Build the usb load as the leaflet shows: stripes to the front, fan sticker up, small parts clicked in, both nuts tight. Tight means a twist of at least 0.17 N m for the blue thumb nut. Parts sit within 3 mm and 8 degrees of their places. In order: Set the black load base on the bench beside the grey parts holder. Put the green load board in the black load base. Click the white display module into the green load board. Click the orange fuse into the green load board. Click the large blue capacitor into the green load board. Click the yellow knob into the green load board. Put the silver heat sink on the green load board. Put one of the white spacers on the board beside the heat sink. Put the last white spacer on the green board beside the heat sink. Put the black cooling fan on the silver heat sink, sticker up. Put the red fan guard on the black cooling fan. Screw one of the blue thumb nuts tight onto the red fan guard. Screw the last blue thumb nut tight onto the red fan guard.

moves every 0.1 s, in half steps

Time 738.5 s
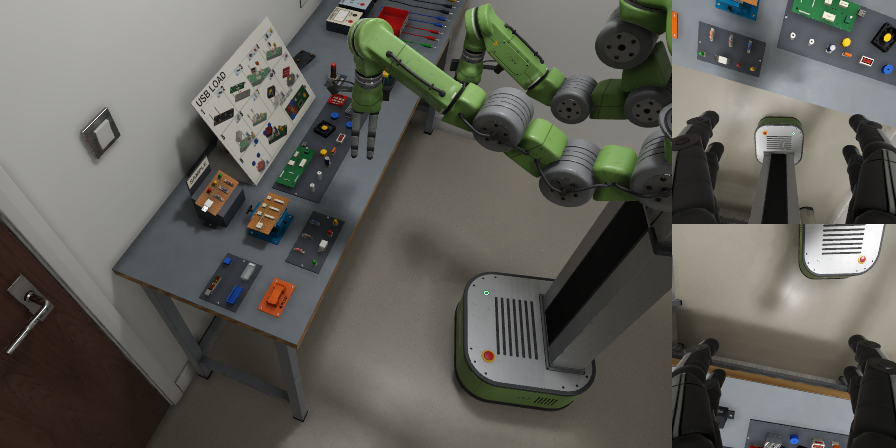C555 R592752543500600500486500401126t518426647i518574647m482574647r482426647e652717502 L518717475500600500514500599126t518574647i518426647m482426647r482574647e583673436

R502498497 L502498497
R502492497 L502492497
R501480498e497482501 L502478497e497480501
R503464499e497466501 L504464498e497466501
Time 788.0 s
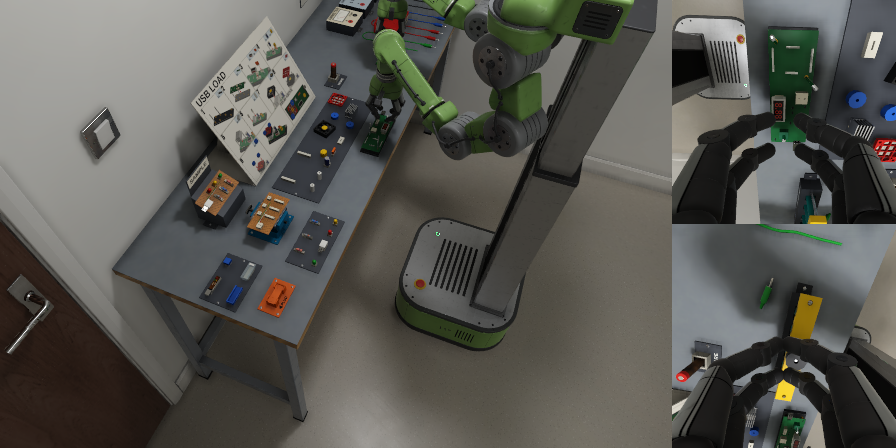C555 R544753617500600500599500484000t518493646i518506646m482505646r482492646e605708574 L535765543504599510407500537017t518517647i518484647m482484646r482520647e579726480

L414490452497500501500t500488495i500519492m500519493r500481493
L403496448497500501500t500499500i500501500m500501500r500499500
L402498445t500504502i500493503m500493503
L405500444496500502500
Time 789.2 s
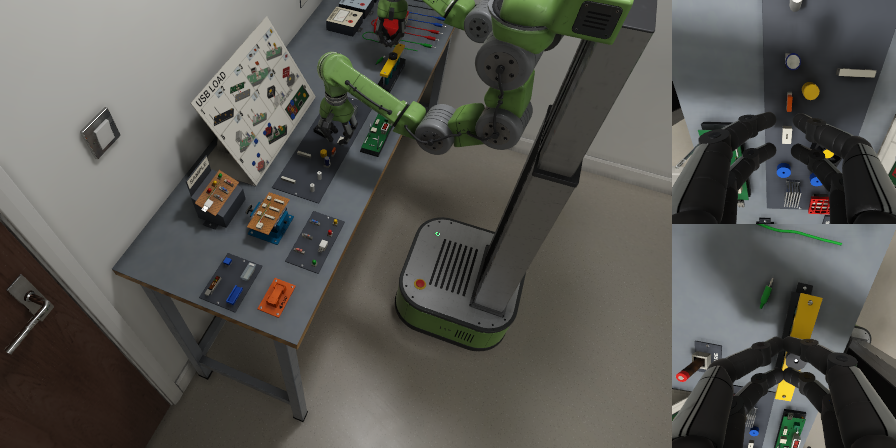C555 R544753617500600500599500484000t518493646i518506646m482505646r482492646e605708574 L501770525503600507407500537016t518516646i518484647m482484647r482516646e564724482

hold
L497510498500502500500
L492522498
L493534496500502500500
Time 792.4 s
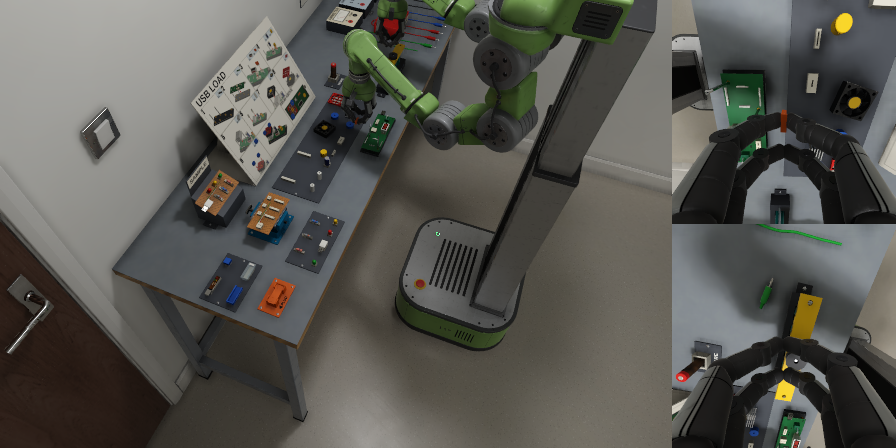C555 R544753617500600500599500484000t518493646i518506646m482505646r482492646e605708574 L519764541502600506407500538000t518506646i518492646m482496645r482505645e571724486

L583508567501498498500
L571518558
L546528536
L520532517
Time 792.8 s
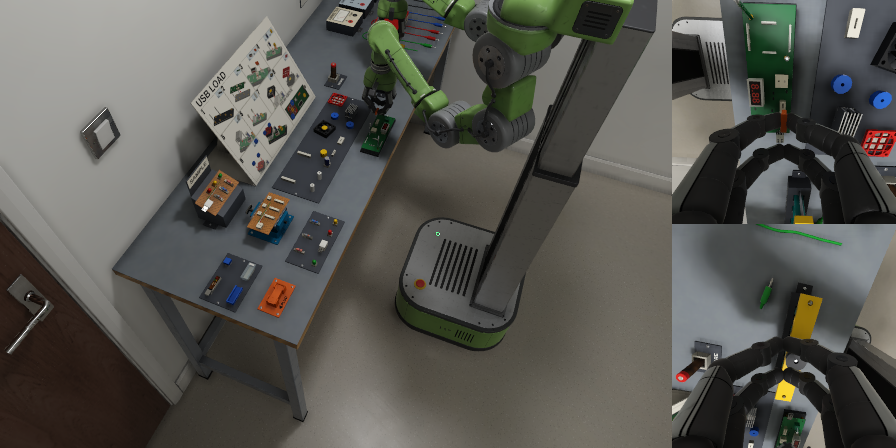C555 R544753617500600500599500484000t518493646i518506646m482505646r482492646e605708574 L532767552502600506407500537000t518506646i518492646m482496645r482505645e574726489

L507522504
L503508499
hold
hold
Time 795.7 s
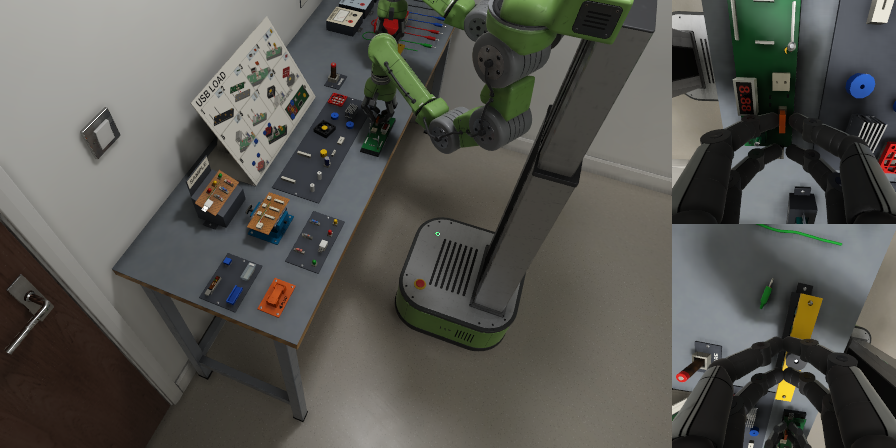C555 R544753617500600500599500484000t518493646i518506646m482505646r482492646e605708574 L533777554502600506407500537009t518512646i518488645m482490645r482510645e575730487

Lt500499500
Lt500499500i500498500
hold
hold
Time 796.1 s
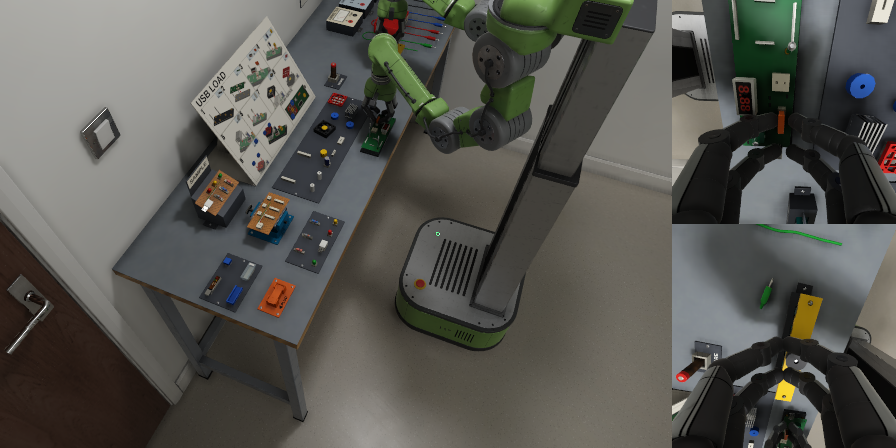C555 R544753617500600500599500484000t518493646i518506646m482505646r482492646e605708574 L533777554502600506407500537009t518511646i518487645m482490645r482510645e575730487

L501482498
L501462498i500499501
L499436495t500501500i500500501m500498500r500502501
L493422489500496500500t500504501i500499501m500494501r500505501
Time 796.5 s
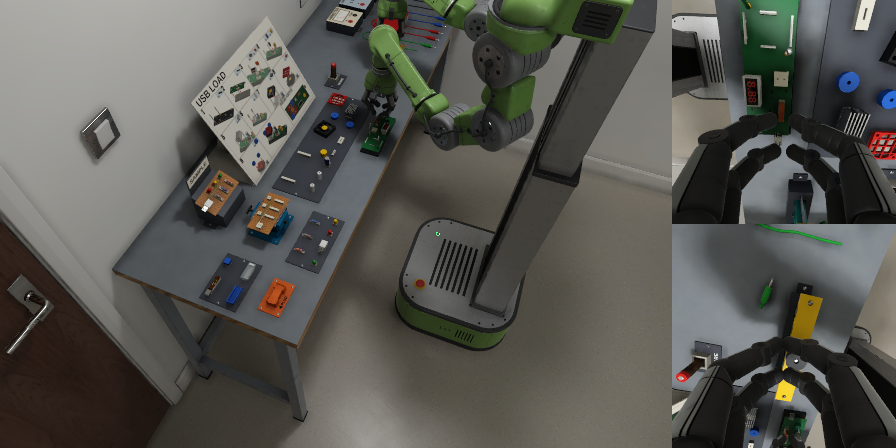C555 R544753617500600500599500484000t518493646i518506646m482505646r482492646e605708574 L533768553502600507407499537010t518512646i518485646m482489645r482511645e575728488

Ri500497499 L475436471500468500500t500509501i500494501m500490501r500510501
L457466454498436499500m500491501
L441492438498416499500
L435504429498408499500t500502500
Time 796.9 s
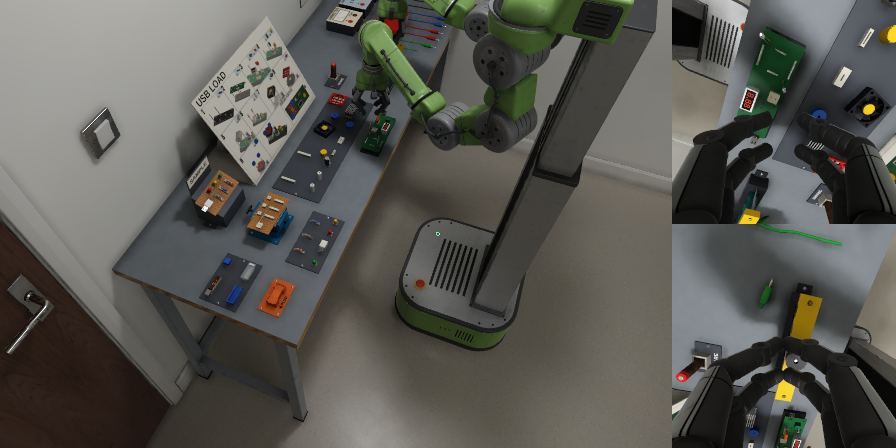C555 R544753617500600500599500484000t518493646i518506646m482505646r482492646e605708574 L523762544499600507400500492024t518520647i518480647m482480647r482520646e573725486

L432510426498406499500i500499500
L431510427500406500500r500501500
L430508426500406500500
L431508427497406501500
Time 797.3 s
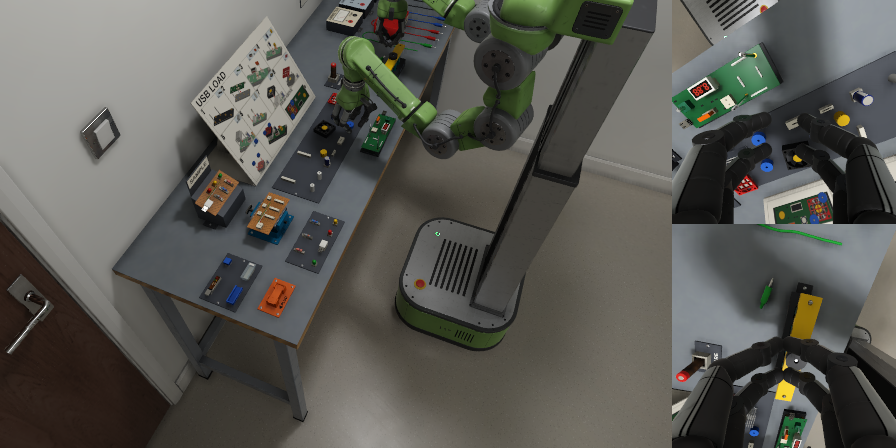C555 R544753617500600500599500484000t518493646i518506646m482505646r482492646e605708574 L511764531497600506421501438025t518521647i518479647m482479647r482521646e570729483

L431508427497406501500
L431510427498404499500
L431510427498406499500
L435510432498410499500
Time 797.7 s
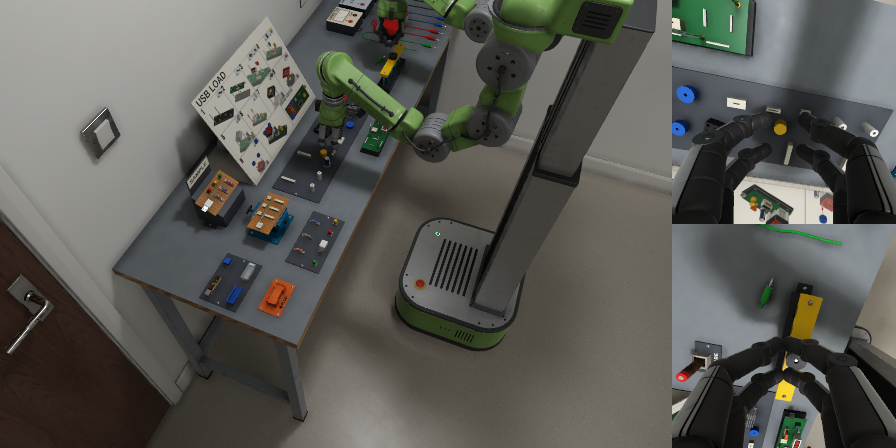C555 R544753617500600500599500484000t518493646i518506646m482505646r482492646e605708574 L495766514496600501484501401025t518521647i518479647m482479647r482521646e563730481

L451512446499430502500
L468514463499454502500
L487508483499478502500
hold
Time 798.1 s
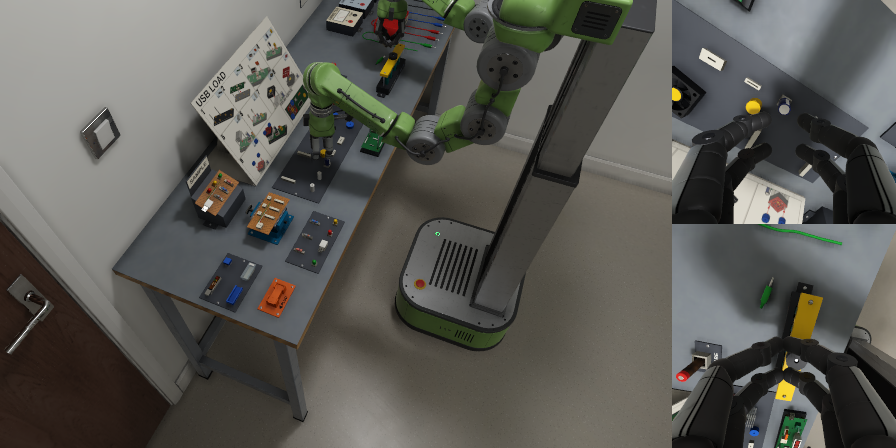C555 R544753617500600500599500484000t518493646i518506646m482505646r482492646e605708574 L488768508495600500514500401025t518521647i518479647m482479647r482521646e559731480

Ri500496498
hold
hold
L501500498
L501506498
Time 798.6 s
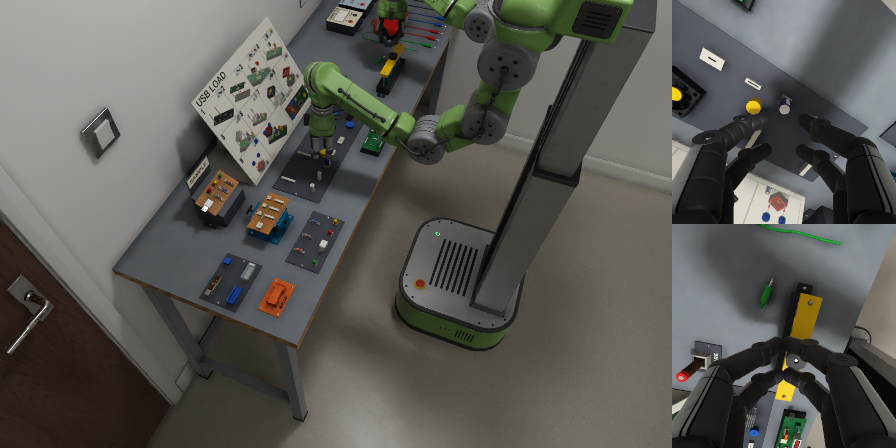C555 R544753617500600500599500484000t518493646i518506646m482505646r482492646e605708574 L489768508495600499514500401025t518521647i518479647m482479647r482521646e559731480

L500514500
L500526500
L500538500
L503542499
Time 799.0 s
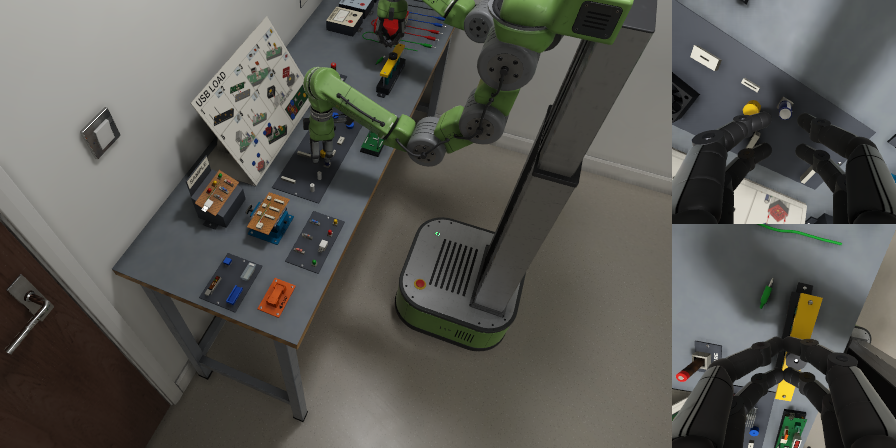C555 R544753617500600500599500484000t518493646i518506646m482505646r482492646e605708574 L488774508495600499513500401025t518521647i518479647m482479647r482521646e560733480

L503532499
L503518499
hold
L501500498
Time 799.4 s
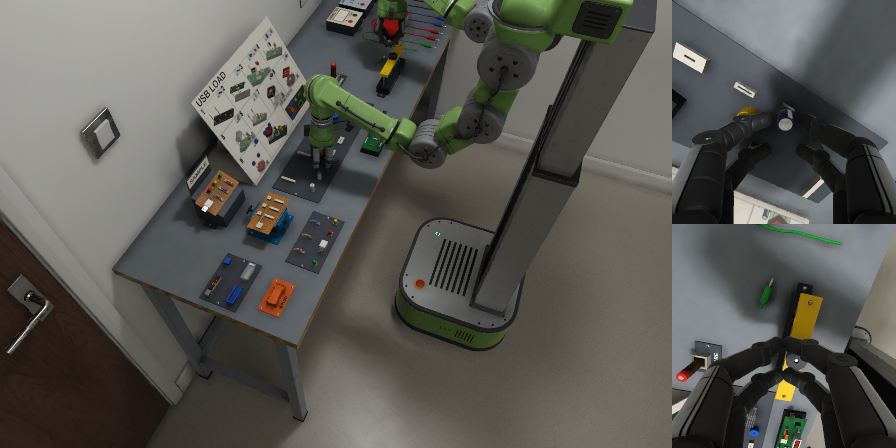C555 R544753617500600500599500484000t518493646i518506646m482505646r482492646e605708574 L488778508495600499513500401025t518521647i518479647m482479647r482521646e561734480

hold
Lt500495500i500505500m500505500r500496500
hold
Lt500495500i500505500m500505500r500496500
Lt500495500i500505500m500505500r500496500
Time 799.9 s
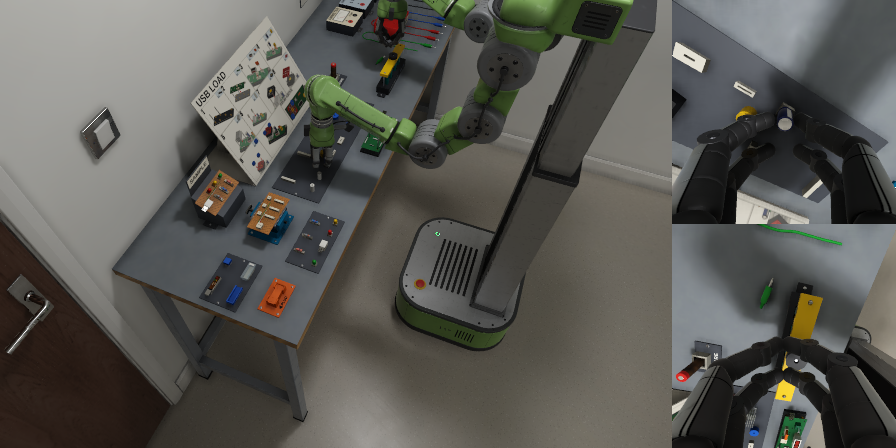C555 R544753617500600500599500484000t518493646i518506646m482505646r482492646e605708574 L488778508495600499513500401016t518516647i518484647m482484647r482517646e561734480

Ri500497499 Lt500495500i500505500m500505500r500496500
Lt500499500i500502500m500505500r500496500
Li500500499m500505500r500496501
Lt500500499i500500499m500505500r500496500
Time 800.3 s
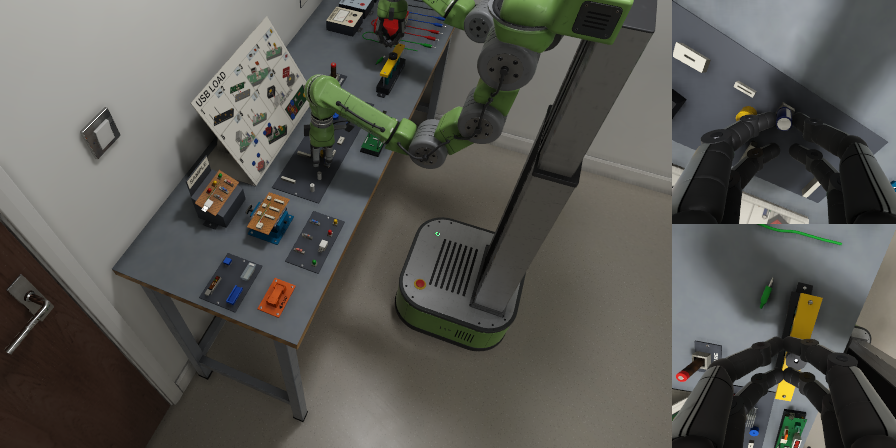C555 R544753617500600500599500484000t518493646i518506646m482505646r482492646e605708574 L488778508495600499513500401014t518515647i518485647m482489647r482513647e561734480

Lm500505500r500495500
Lm500505500r500494500
Lr500495500
Lm500501500
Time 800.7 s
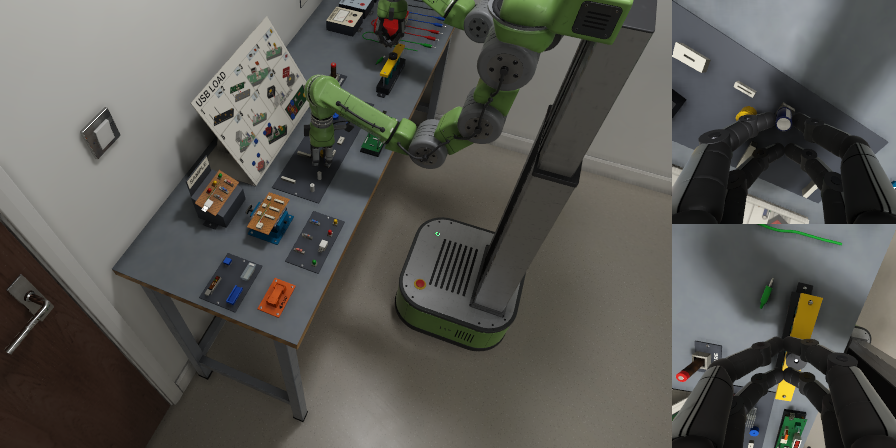C555 R544753617500600500599500484000t518493646i518506646m482505646r482492646e605708574 L488778508495600499513500401014t518515647i518484647m482494647r482508647e561734480

Lt500489496i500516494m500516492r500485492
Lt500479490i500530485m500530481r500472482
Lt500472484i500538476m500538471r500463472
hold
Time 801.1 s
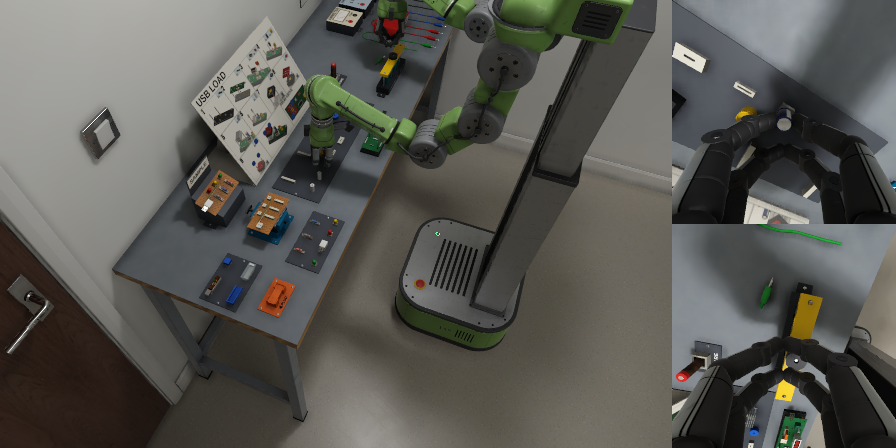C555 R544753617500600500599500484000t518493646i518506646m482505646r482492646e605708574 L488778508495600499513500401009t518512646i518487646m482496646r482506646e561734480

Li500538476m500537472r500464474
hold
hold
L503484499
Ri500496498 L503464499
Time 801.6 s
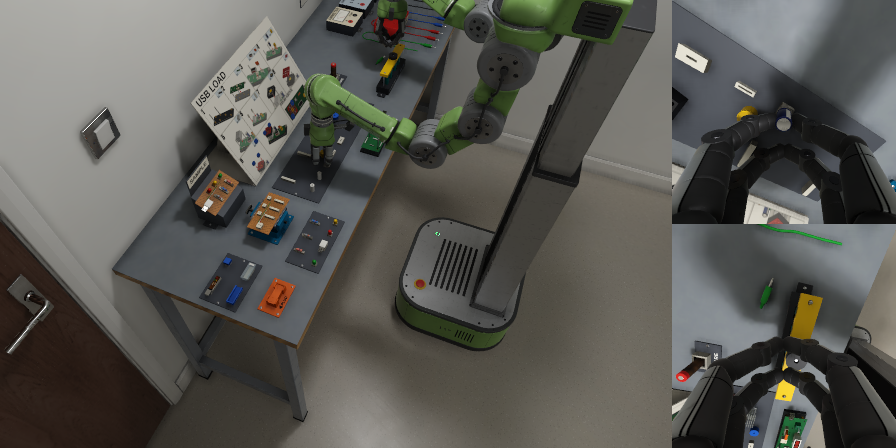C555 R544753617500600500599500484000t518493646i518506646m482505646r482492646e605708574 L488776508495600499513500401009t518512646i518487646m482496646r482505645e561734480

L502432501
L505414503
L519422516
L539444532
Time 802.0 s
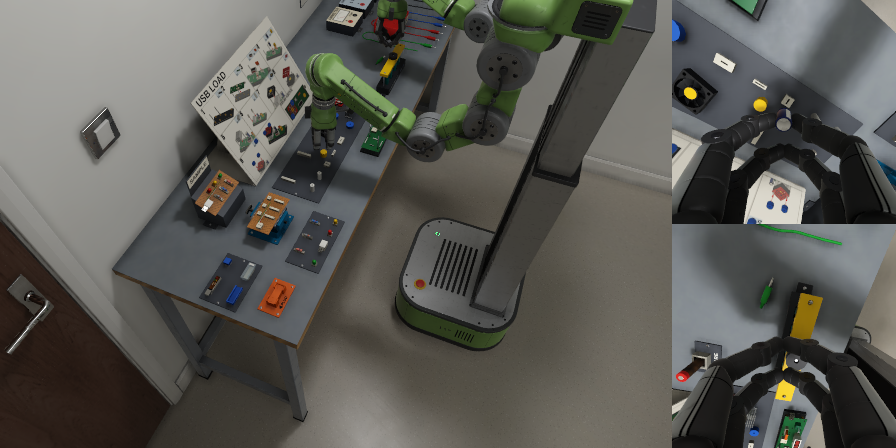C555 R544753617500600500599500484000t518493646i518506646m482505646r482492646e605708574 L491762510494600500513500401009t518512646i518487646m482496646r482505645e559729481

L562470553
L577488566
L587498574
L587500574501498498500
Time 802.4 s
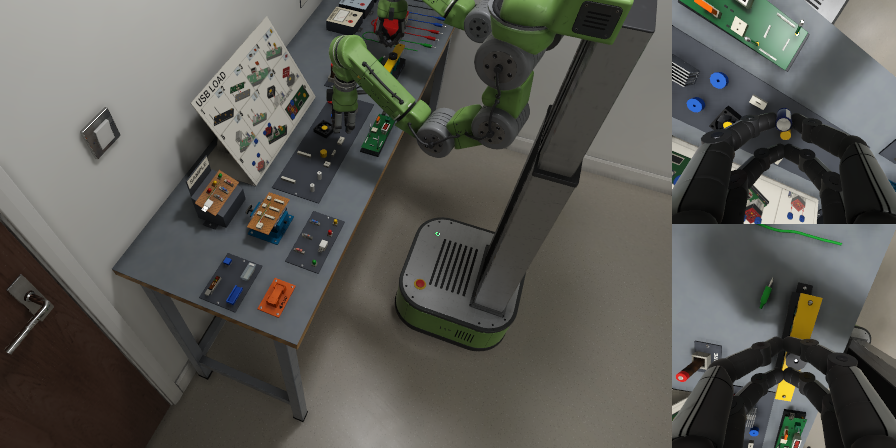C555 R544753617500600500599500484000t518493646i518506646m482505646r482492646e605708574 L506759524494600499514500401009t518512646i518487646m482496646r482505645e566728483

L588500572
L584502570
L573514561
L556528547
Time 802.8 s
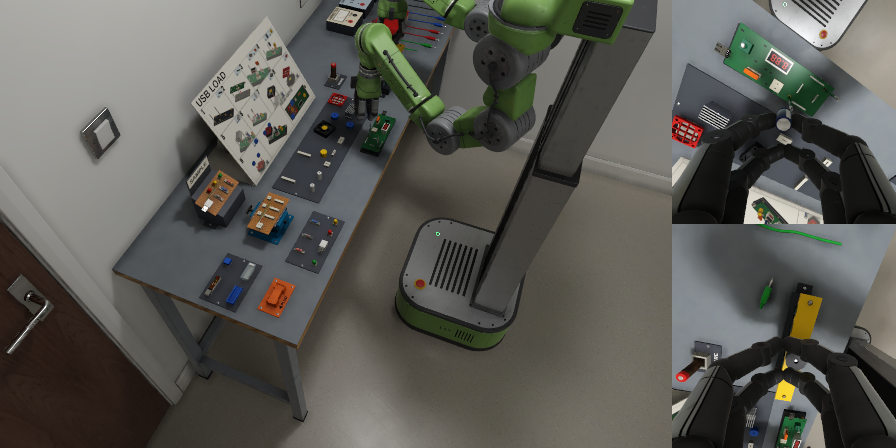C555 R544753617500600500599500484000t518493646i518506646m482505646r482492646e605708574 L520760536494600499514500401009t518512646i518487646m482496646r482505645e572728485

L533538526
L515536511
L503522499
L501508498
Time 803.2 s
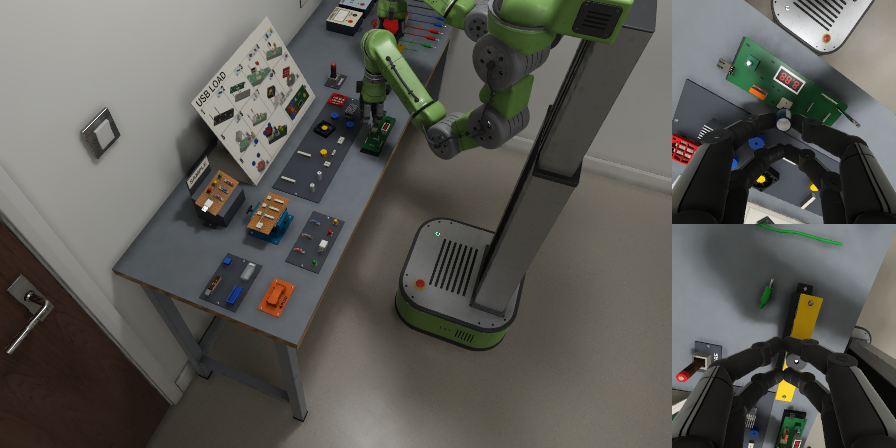C555 R544753617500600500599500484000t518493646i518506646m482505646r482492646e605708574 L525767540495600499514500401009t518512646i518487646m482496646r482505645e574733485

hold
Ri500497499
L502500497
L500510496501502498500
L500520496502504497500
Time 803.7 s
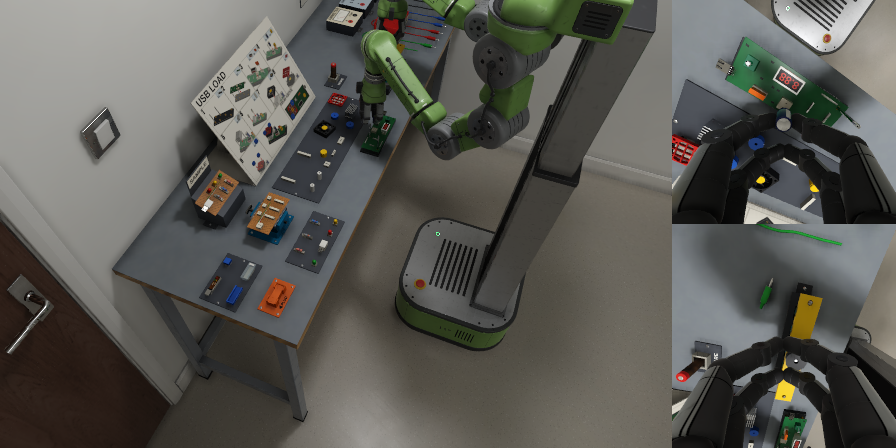C555 R544753617500600500599500484000t518493646i518506646m482505646r482492646e605708574 L525768540495600500514500401009t518512646i518487646m482496646r482505645e574733485

L499528497502504497500
L501528498
L501524498
L501520498
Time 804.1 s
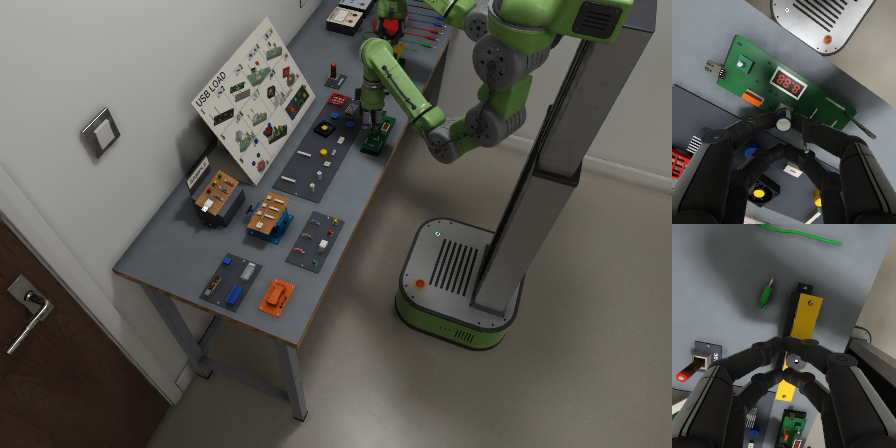C555 R544753617500600500599500484000t518493646i518506646m482505646r482492646e605708574 L525773540497600501512501401009t518512645i518487646m482496646r482505645e574735484

L502522497
L502526497
L502526497
hold
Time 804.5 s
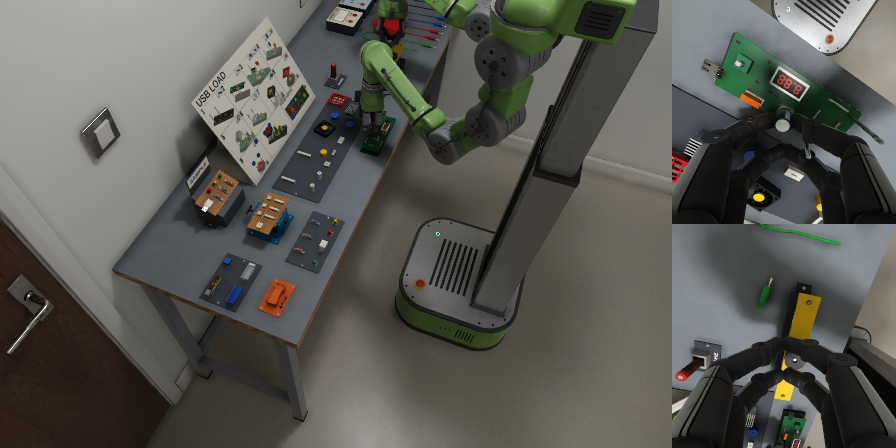C555 R544753617500600500599500484000t518493646i518506646m482505646r482492646e605708574 L525775540497600501512502401009t518511645i518487645m482496646r482505645e574736484

hold
L502506497
L502500497t500480490i500530484m500530481r500472482
L502500497t500493497i500511496m500511495r500489495
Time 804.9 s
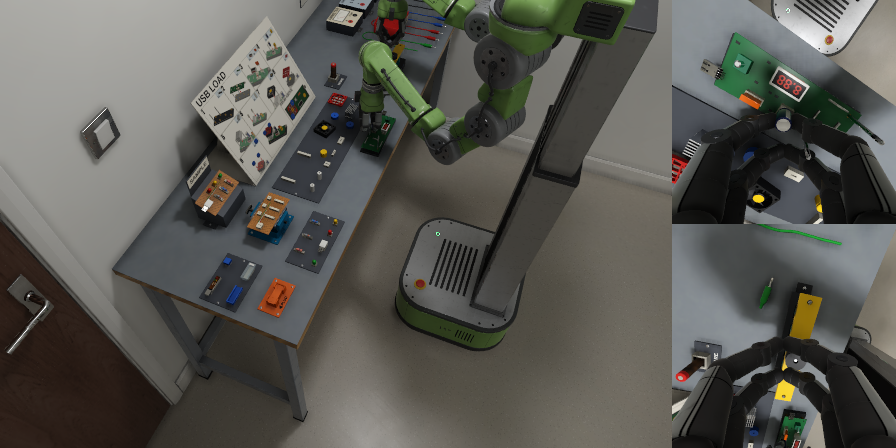C555 R544753617500600500599500484000t518493646i518506646m482505646r482492646e605708574 L525775540498600501512501401009t519512645i518487645m482496646r482505645e574736484

Ri500496498 L502500497t500501500i500501500m500499500r500501500
Lt500501500i500499500
Lt500501500i500499500m500499500r500501500
Ri500496499 L502500497500500500500t500501500i500498500m500499500r500501500
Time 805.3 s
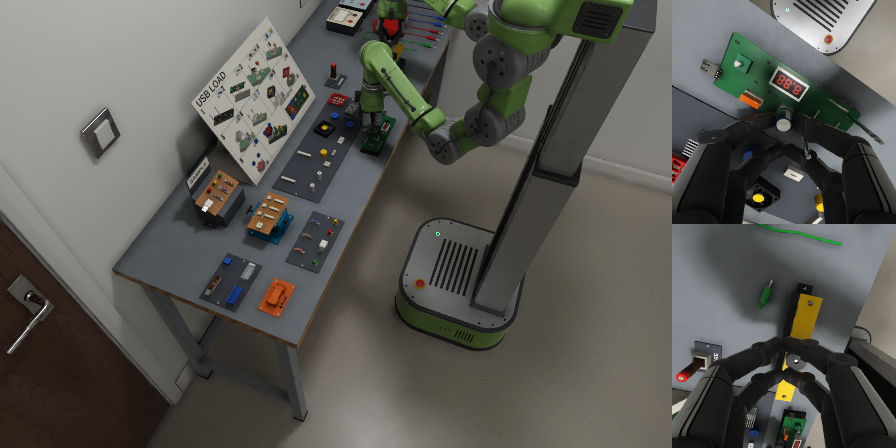C555 R544753617500600500599500484000t518493646i518506646m482505646r482492646e605708574 L525775540497600501512501401014t519514645i518484646m482494647r482508646e575736484

Lt500505500i500496500m500495500r500505500
Lt500506501i500495500m500489500r500509500
Lm500489500r500509500
Lt500501501i500499501
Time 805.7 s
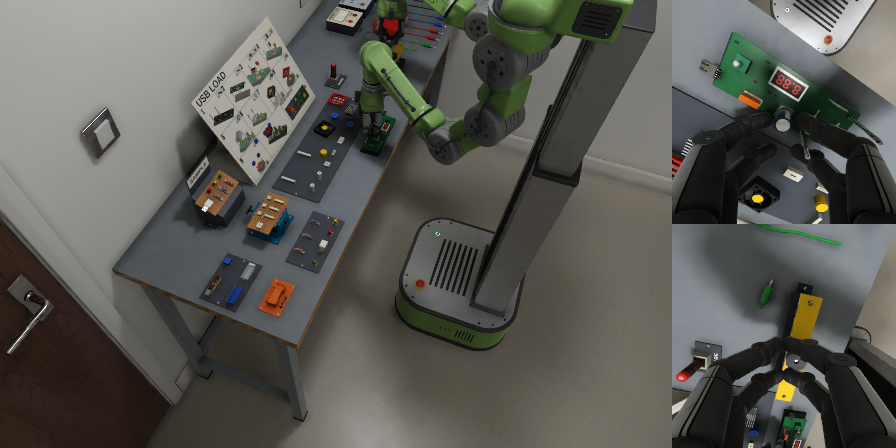C555 R544753617500600500599500484000t518493646i518506646m482505646r482492646e605708574 L525775540497600501512501401024t519520646i518480646m482484647r482516646e575736484

Lt500499500i500501500
Li500502500
Lt500499500
Lr500501500
hold
L503496499
L503484499
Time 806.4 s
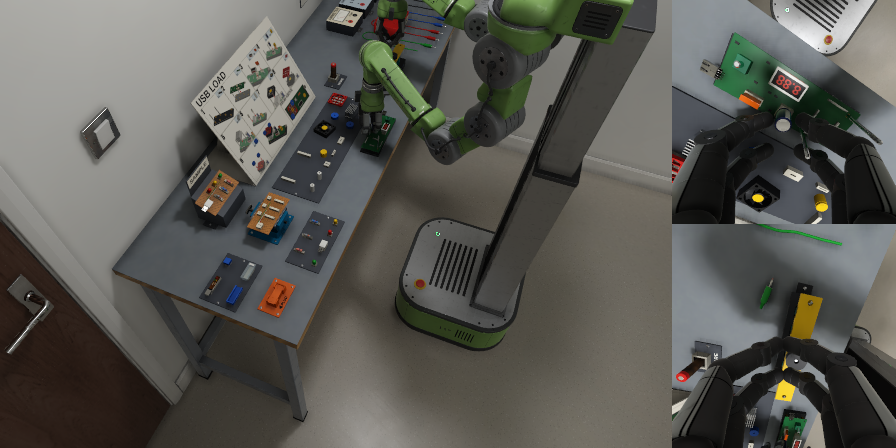C555 R544753617500600500599500484000t518493646i518506646m482505646r482492646e605708574 L525775540497600501512501401021t519519646i518481646m482482647r482519646e575736484

L501468498
L499444497
L494428494500502500500t500503500i500497500m500496500r500503500
L478440487500518500500t500504500i500496500r500504500
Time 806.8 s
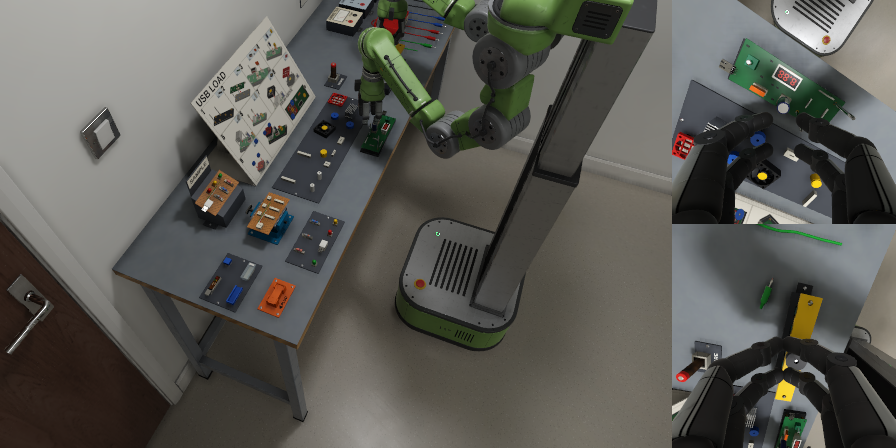C555 R544753617500600500599500484000t518493646i518506646m482505646r482492646e605708574 L524763540497600501511501401024t519520646i518480646m482480647r482520646e573732485

Ri500497498 L458468477500536500500m500496500
L434500466499556502500
L417520460501568503500
L408530455501576503500
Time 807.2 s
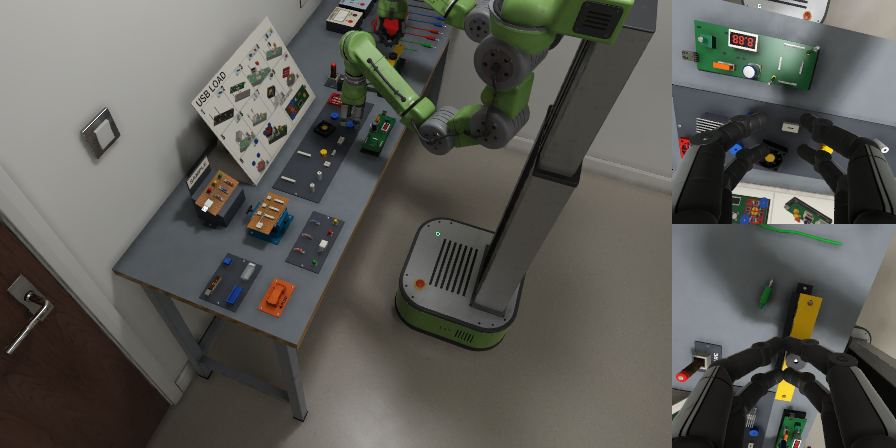C555 R544753617500600500599500484000t518493646i518506646m482505646r482492646e605708574 L509764533497600502471501404029t519523646i518477646m482477647r482523646e568728486

L406532454501576503500
L408530455500574504500
L416528458500570504500
L436520467500554504500
